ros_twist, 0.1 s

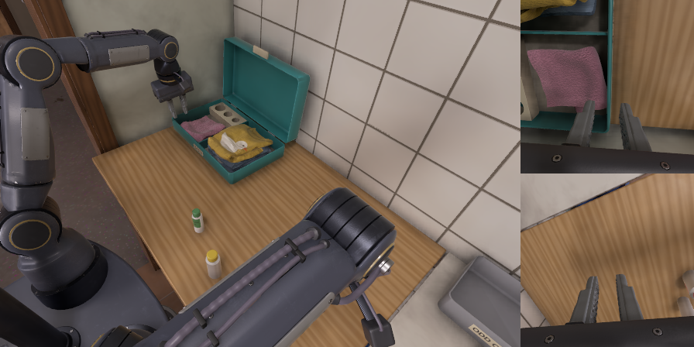R 366 -362 211, 26 3 -97, -90 38 -23, 20. L 544 330 126, 11 7 -99, -98 18 -9, 28. Base. Camera 125 -417 670, 52 48 -71, 70 -72 3

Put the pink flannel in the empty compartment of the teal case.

right_twist: {linear: {x: 0.000, y: 0.000, z: 0.000}, angular: {x: 0.00, y: 0.00, z: 0.00}}
right_gripper: {position: 0.020}
left_twist: {linear: {x: 0.106, y: 0.083, z: -0.043}, angular: {x: 0.33, y: 0.10, z: 0.14}}
left_gripper: {position: 0.028}
cmd_vel: {linear: {x: 0.000, y: 0.000}, angular: {z: 0.00}}
